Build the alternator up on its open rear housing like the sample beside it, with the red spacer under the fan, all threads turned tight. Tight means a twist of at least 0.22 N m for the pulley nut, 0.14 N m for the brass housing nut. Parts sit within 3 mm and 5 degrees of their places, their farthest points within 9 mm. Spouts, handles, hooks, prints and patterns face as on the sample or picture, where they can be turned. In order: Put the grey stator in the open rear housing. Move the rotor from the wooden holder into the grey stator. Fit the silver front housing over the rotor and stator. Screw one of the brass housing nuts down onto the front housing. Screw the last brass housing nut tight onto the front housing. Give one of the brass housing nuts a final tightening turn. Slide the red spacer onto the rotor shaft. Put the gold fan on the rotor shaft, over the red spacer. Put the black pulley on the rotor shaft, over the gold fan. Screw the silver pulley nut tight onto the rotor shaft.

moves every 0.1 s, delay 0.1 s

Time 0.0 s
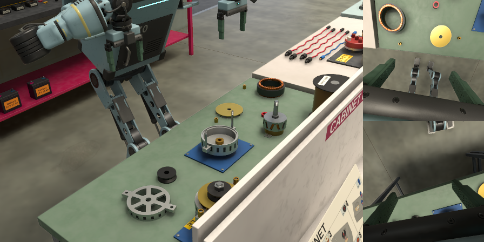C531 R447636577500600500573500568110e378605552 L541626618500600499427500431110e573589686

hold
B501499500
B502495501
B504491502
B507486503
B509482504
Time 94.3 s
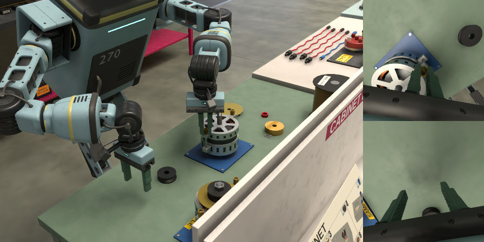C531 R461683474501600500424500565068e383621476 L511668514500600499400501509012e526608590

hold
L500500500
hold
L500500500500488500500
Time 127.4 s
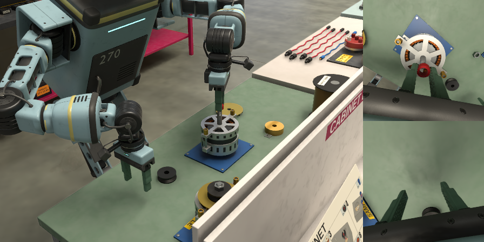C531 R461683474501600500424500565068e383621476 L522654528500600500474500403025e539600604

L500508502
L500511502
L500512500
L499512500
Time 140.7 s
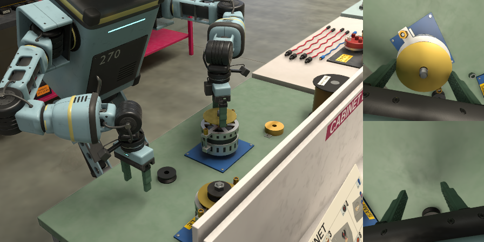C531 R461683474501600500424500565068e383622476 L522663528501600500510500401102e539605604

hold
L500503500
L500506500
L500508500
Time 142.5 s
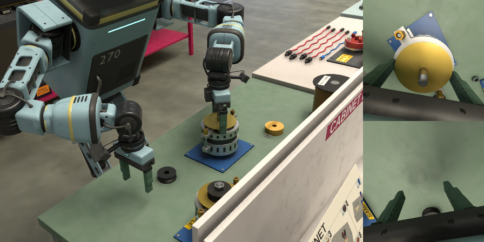C531 R461684474501600500424500565079e383622476 L522668528501600500511500401110e538608603

R503490504 L501485501
R510485512 L501477500
R517485521 L501474500
R523489529 L504472505
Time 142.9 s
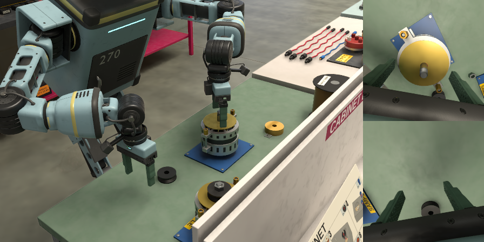C531 R465678479501600500424500565079e387621476 L522659528501600500510500401110e539603604

R527496533 L509472515
R528502534 L516475527e515484527
R525508532 L522481538e519487537
R519513524 L526489545e520492545
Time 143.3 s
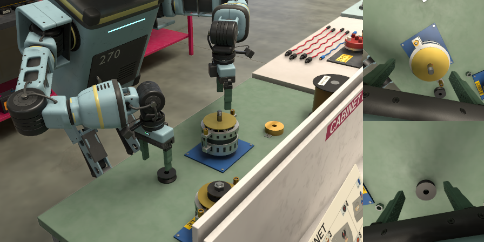C531 R477678492500600500424500565079e401624478 L529649539501600500511500401110e545597615

R512516515 L527494547
R506512507 L527497547
R502506503 L527501548
R500501500 L527505548
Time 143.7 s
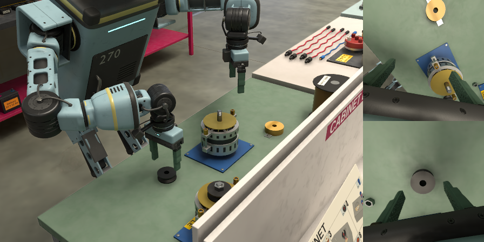C531 R480683497500600500424500565079e405627479 L541648559501600500511500401110e553597636

L527508547
L526513545
L524519542
L519523534
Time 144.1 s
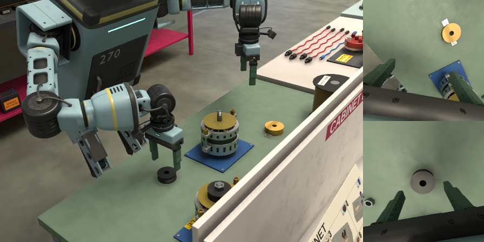C531 R480683496500600500424500565079e404627479 L553653578500600500511500401110e555600656

L511524521
R500500500 L505517509
L502508502e500499502
hold
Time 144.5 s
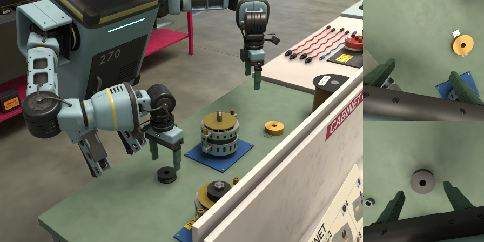C531 R480684496500600500424500565079e405627479 L557661584500600500510500401110e554603661

hold
hold
R500508499
R500516498500500501500
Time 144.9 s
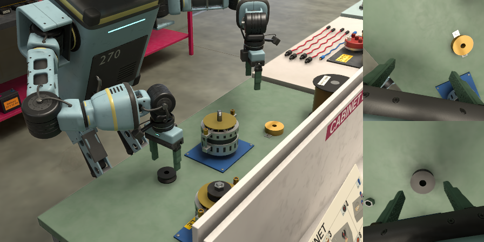C531 R480685496501600500424500565079e404628479 L557660584500600500511500401110e554603661

R500519498
R500519499e500504502
R499518500
R499515500
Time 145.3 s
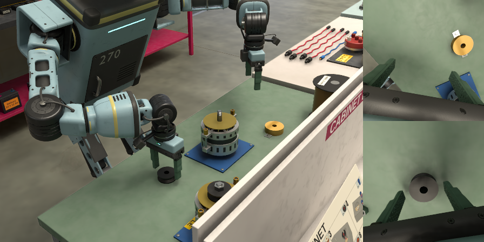C531 R480693496500600500424500565079e405630480 L557660584500600500511500401110e554602661

R500510500
hold
R500500500
hold
hold
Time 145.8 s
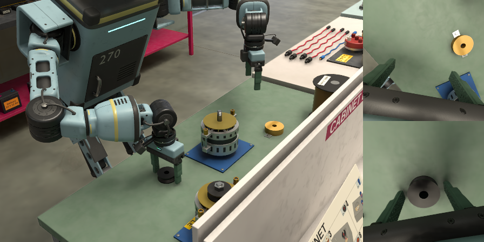C531 R480695496500600500424500565079e405631481 L557660584500600500511500401110e554602661

hold
R500500500500500500460
R500500500500500500460
R500500500500500500460
R500500500500500500460
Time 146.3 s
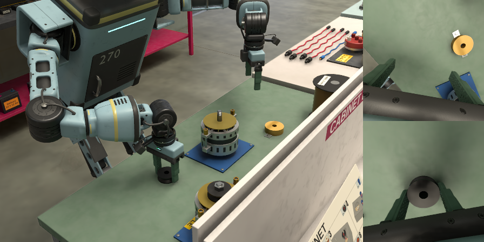C531 R480695496500600500424500565056e405631481 L557660584500600500511500401110e554602661

R500500500500500500490
R500500500500500500490
R500499500500500500490
hold
R500494500
R500486500
R501477500
R502470501
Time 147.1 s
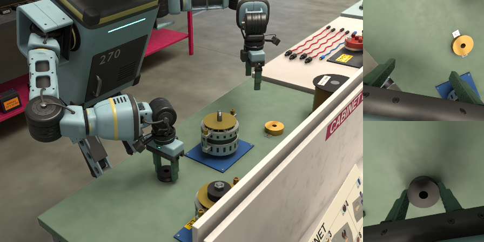C531 R480691496500600500424500565056e405629480 L557660584500600500511500401110e554602661

R505463504
R511457508
R517456513
R522459518e527482504
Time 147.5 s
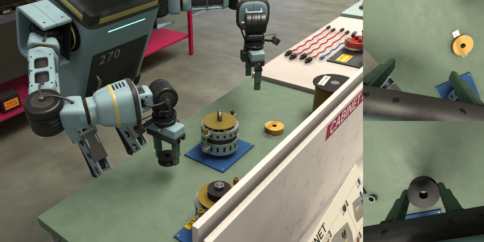C531 R483675498500600500424500565056e410623479 L557660584500600500511500401110e554602661

R527464521e532482507
R530467524
R533471526
R534475528
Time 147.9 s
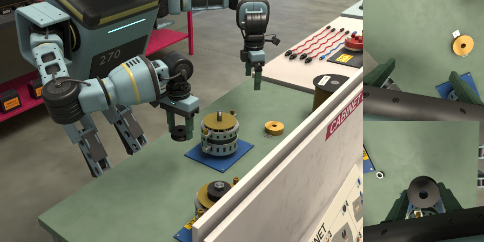C531 R496660507499600500424499565056e426616484 L557661584500600500511500401110e554603661

R535480529500500499500
R537483529
R538487529
R537493530e534489531
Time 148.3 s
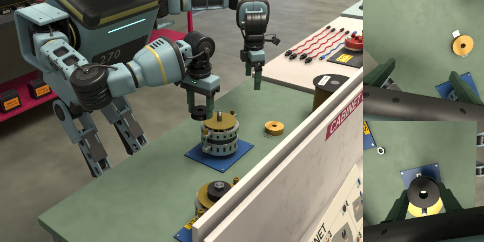C531 R512652519500600500424500565056e443612494 L557660584500600500511500401110e554603661

R530500524
R518508515
R508511507
R502506502
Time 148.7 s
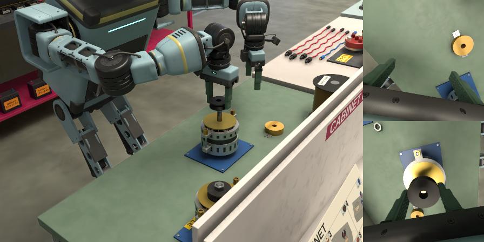C531 R523653528500600500424500565056e451611503 L557661584500600500511500401110e554602661

hold
hold
hold
R500503500500500501500
R500508501
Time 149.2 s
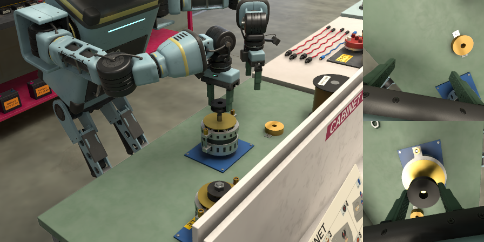C531 R523654528500600500424500565056e451612503 L557660584500600500511500401110e554602661

R499511502499500501500
R499511501
R500511500
R500510500
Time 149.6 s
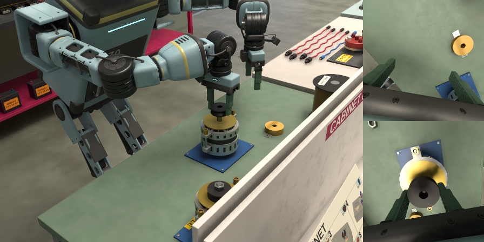C531 R523659529499600500424499565056e451614503 L557660584500600500511500401110e554602661

R500506500
hold
hold
R499503500
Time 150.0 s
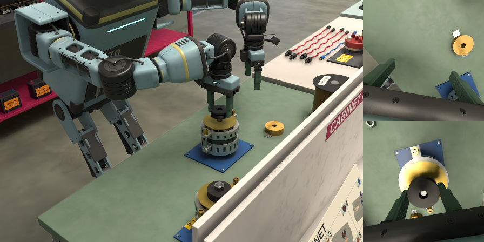C531 R523660529499600500424499565056e452614504 L557660584500600500511500401110e554602661

R499501500 L500500500
R498501500
R497501501
R498501501
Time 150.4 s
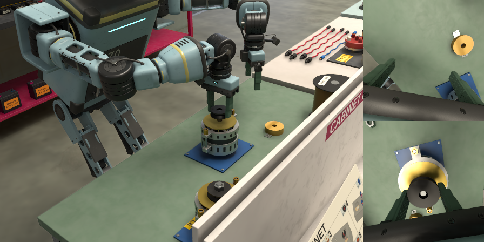C531 R523661529499600499424500565056e451615503 L557661584500600500511500401110e554603661

R499500501
R500501500
R501502500
hold
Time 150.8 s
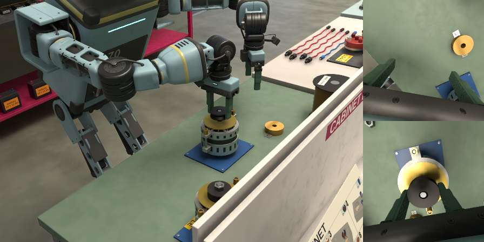C531 R523662529499600500424499565056e451615503 L557660584500600500511500401110e554602661

hold
hold
R500503500
R500508500
R500510500
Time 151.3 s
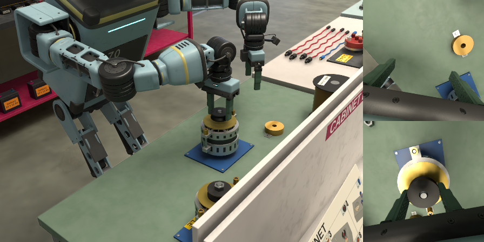C531 R523664529499600499424499565056e451616503 L557660584500600500511500401110e554602661

R500509500
R500505500
R500504500
R500502500
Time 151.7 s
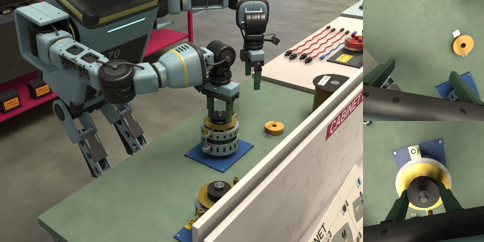C531 R523665529499600500424499565056e451617504 L557660584500600500511500401110e554602661

R500500500
hold
hold
R500501500500500500514
hold
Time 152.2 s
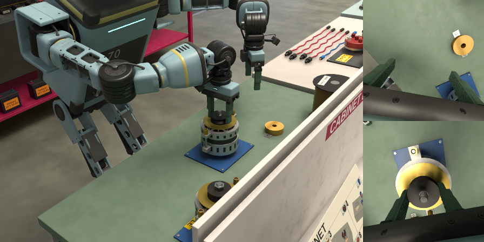C531 R523665529499600500424499565056e451617504 L557660584500600500511500401110e554602661

hold
hold
R500498500
R500490500
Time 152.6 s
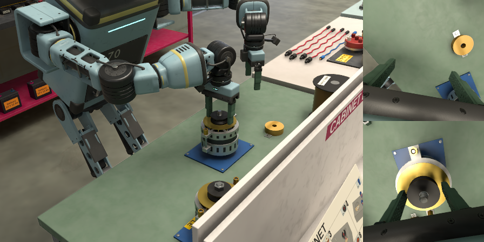C531 R523665529499600500424499565070e451617504 L557660584500600500511500401110e554602661

R500481500
R500476501
R500475499e501484498
R499479488500502500500
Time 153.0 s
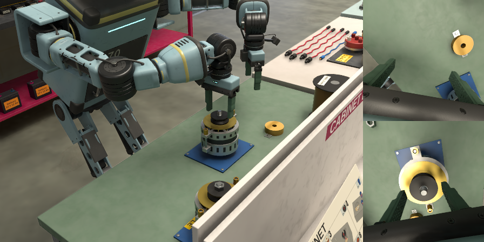C531 R523657529499600500424499565070e452612503 L557660584500600500511500401110e554603661

R497487474500504500500
R496497460500506500500
R495504451500507500500
R494511448500508500500
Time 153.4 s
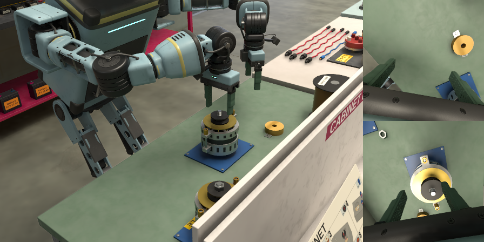C531 R521653513499600500430499571070e447610498 L557660584500600500511500401110e554603661

R494515449500508500500
R495520451500508499500
R496523452500508499500e489505492
R495529455499508500500
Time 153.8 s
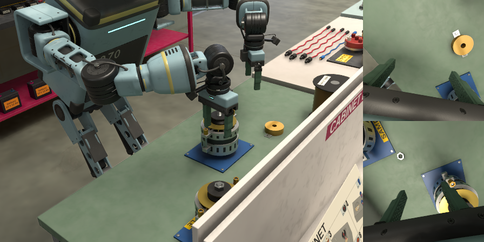C531 R518660494500600500438500578070e441613493 L557660584500600500511500401110e554603661

R496534460499508500500
R496541468500508500500
R498542476500507499500
R499536487499506499500
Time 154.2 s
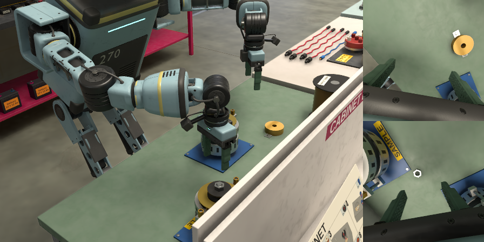C531 R516676478500600501448499585070e441620494 L557661584500600500511500401110e554602661

R499527494499504499500
R500514499500502500500
hold
hold
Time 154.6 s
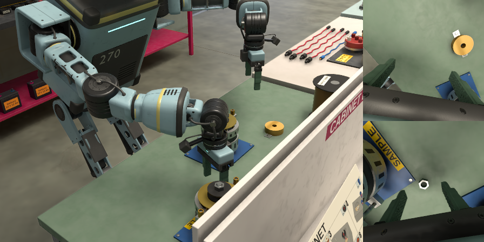C531 R516686475500600500452500588070e441623496 L557660584500600500511500401110e554602661

R500500500
R500502500500500500475
R500506500
R500512500500499500500
